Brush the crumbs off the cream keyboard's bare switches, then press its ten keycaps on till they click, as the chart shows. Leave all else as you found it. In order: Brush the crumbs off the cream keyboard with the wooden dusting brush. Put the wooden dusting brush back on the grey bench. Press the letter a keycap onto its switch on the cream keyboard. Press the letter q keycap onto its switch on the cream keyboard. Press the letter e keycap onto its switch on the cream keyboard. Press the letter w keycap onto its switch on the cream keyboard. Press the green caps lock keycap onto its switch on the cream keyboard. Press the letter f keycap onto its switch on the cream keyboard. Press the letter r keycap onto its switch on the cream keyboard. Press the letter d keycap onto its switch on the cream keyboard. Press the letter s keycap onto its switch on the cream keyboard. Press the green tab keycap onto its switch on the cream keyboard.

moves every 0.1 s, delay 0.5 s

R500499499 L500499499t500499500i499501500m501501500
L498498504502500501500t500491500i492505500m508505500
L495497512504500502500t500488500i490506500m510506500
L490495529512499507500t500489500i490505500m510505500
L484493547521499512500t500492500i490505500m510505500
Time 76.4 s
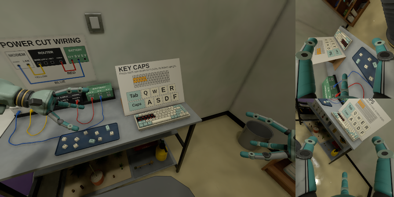C537 R592590315437545563567491573142t500418647i571541647m429541647e623596216 L433576342587545519503534406142t500582647i571459647m429459647e376585270

L480492563530499519500t500494500i490505500m510505500
L477491572537498525500t500495500i491506500m509506500
L476490575542498529500t500494500i491506500m509506500
L475490576544498532500t500493500i490506500m510506500
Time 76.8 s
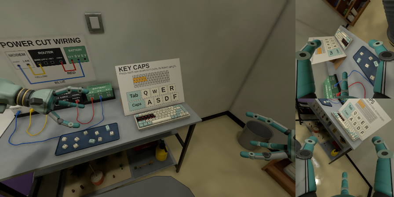C537 R592590315437545563567491573142t500418647i571541647m429541647e623596216 L432575345586546521503538407124t500570647i561465647m439465647e377584272

L474490576542498532500t500492500i490506500m510506500
L474490576538498531500t500492500i490506500m510506500
L478492567530498526500t500492500i490506500m510506500
L482494552522498520500t500492500i495503500m505503500
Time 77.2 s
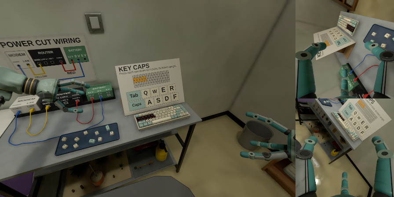C537 R592590315437545563567491573142t500418647i571541647m429541647e623596216 L427574363578552536495562422104t500563647i551471647m449471647e379577278

L488496534513499512500t500491500i495503500m505503500
R499498498 L493497517507499507500t500488500i496502500m504502500
Lt500499499i498501499m502501499
Lt500493498i488507497m512507497
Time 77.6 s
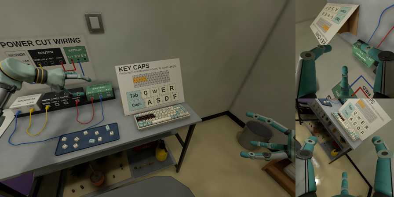C537 R592590315437545563567491573142t500418647i571541647m429541647e623596216 L418571390559552562469585458076t500552647i537479647m463479647e388568288

Lt500495500i499500500m501500500
Lt500491499i492504498m508504498
Lt500484496i485509494m515509494
Lt500500501i504498501m496498501
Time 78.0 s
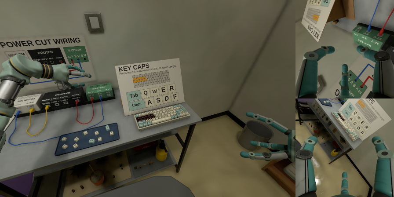C537 R592590314437545563567491573142t500418647i571541647m429541647e622596215 L416570399553550568460586468061t500541647i532482647m468482647e392564292

Lt500505502
L499497498
hold
Lt500501500
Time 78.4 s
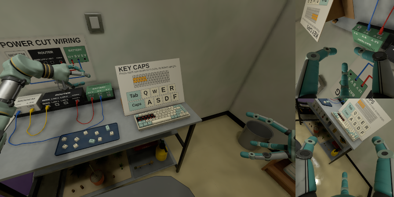C537 R592590314437545563567491573142t500418647i571541647m429541647e622596215 L415570399552550569460586468038t500531645i522487644m478487644e392564292

L499498498
hold
hold
B500499501
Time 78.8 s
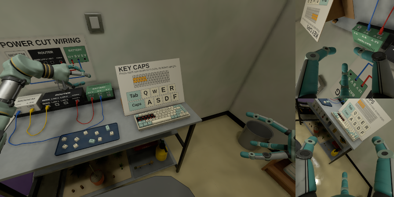C537 R592590314437545563567491573142t500418647i571541647m429541647e622596215 L415570399552550569460586468054t500535647i530483647m470483647e392564292

B499496503
B499491507
B498485511
B497479515
B496474518
B496469522
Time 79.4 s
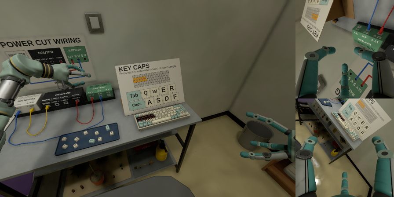C537 R592590314437545563567491573142t500418647i571541647m429541647e623596215 L415570399552550569460586468055t500536647i531482647m469482647e392564292

B495465526
B495460529
B494455532
B494450535
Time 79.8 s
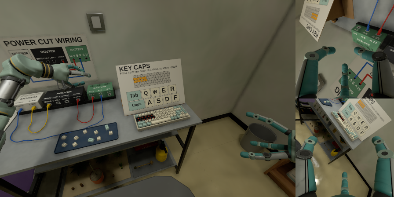C537 R592590314437545563567491573142t500418647i571541647m429541647e623596215 L415570399552550569460586468055t500536647i531482647m469482647e392564292

B494447539
B494443541
L500499499 B493440544
B492436546
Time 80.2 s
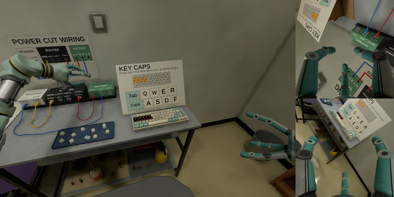C537 R592589315437545563567491573142t500418647i571541647m429541647e623596216 L415570399552550569460586468055t500536647i531482647m469482647e393564293

B492433549
B492430550
B493428552
B492426553
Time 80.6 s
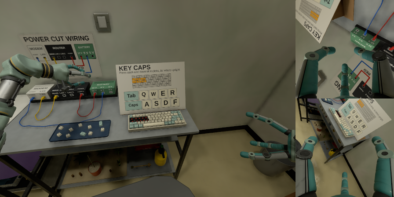C537 R592590315437545563567491573142t500418647i571541647m429541647e623596216 L415570399552550569460586468055t500536647i531482647m469482647e392564293

B492425554
B492424555
B492423556
B492422557
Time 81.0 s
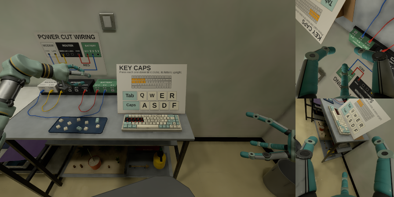C537 R592590315437545563567491573142t500418647i571541647m429541647e619596213 L415570399552550569460586468055t500536647i531482647m469482647e390564294

B492422556
B492422556
B492423555
B492424555
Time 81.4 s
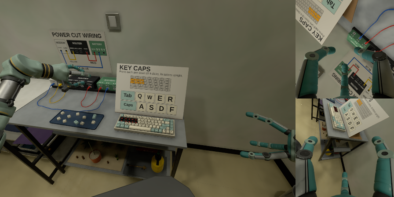C537 R592590315437545563567491573142t500418647i571541647m429541647e623596216 L415570399552550569460586468055t500536647i531482647m469482647e392564293

B492426554
B492428553
B493430551
B493432549
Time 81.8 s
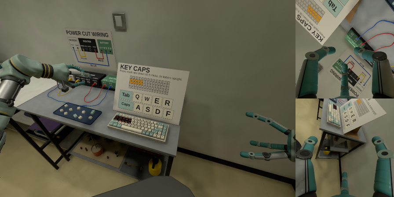C537 R592590315437545563567491573142t500418647i571541647m429541647e622596216 L415570399552550569460586468055t500536647i531482647m469482647e392564293

B493435547
B493438545
B493441542
B493445539
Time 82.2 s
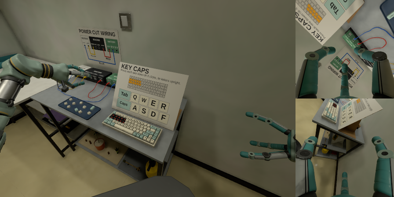C537 R592590315437545563567491573142t500418647i571541647m429541647e622596216 L415570399552550569460586468055t500536647i531482647m469482647e392564293

B494449536
B494454534
B495458531
B495463527
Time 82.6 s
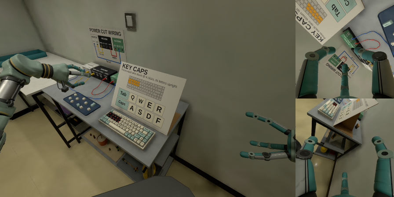C537 R592590315437545563567491573142t500418647i571541647m429541647e622596216 L415570399552550569460586468055t500536647i531482647m469482647e391564292

B496467523
B496473520
B497478517
B497483513
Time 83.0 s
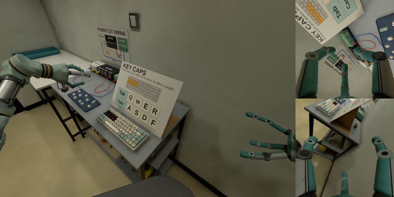C537 R591590315437545563567491573142t500418647i571541647m429541647e620596214 L415570399552550569460586468055t500536647i531482647m469482647e390564293

B498488509
B499493504
hold
hold
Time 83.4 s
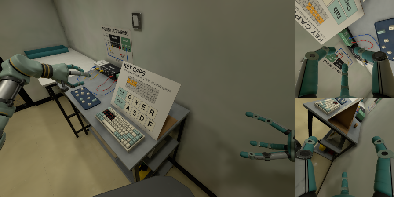C537 R591590314437545563567491573142t500418647i571541647m429541647e622596215 L415570399552550569460586468055t500536647i531482647m469482647e391564292

hold
hold
hold
hold
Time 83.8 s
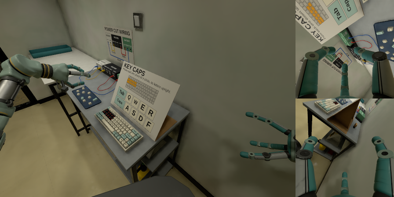C537 R591590314437545563567491573142t500418647i571541647m429541647e622596215 L415570399552550569460586468055t500536647i531482647m469482647e391564292

Lt500507502i506496502m494496502
Lt500519504i519489504m481489504
Lt500532502i528484502m472484502
Lt500534498i530483498m470483498
